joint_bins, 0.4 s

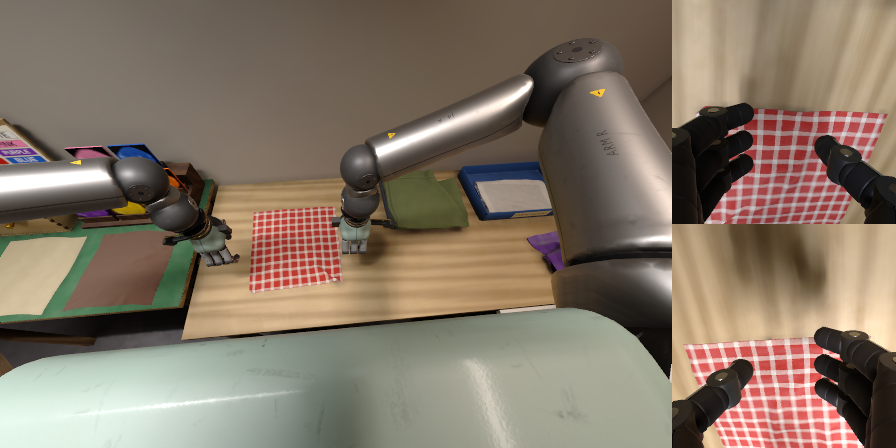R joints 99 21 -116 121 -68 -13 11, 432 -79 898, 17 -1 -99, -98 6 -17, 47, tips 0 -34 145, 23 32 147, 0 32 147, -23 32 147. L joints 102 59 -121 127 -66 -16 -20, 431 281 897, 16 0 -99, 98 9 16, 48, tips 0 33 145, 23 -32 147, 0 -32 146, -23 -32 147. Torso joints 767. Base. Head -5 58. Camera 124 -5 1478, 52 -5 -85, -9 -100 0

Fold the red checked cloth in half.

133 132 128 114 132 135 100 97 128 128 128 128 128 128 128 128 128 128 128 128 131 123 132 111 128 138 105 98 128 128 128 128 128 128 128 128 128 128 128 128 126 128 128 128 128 128
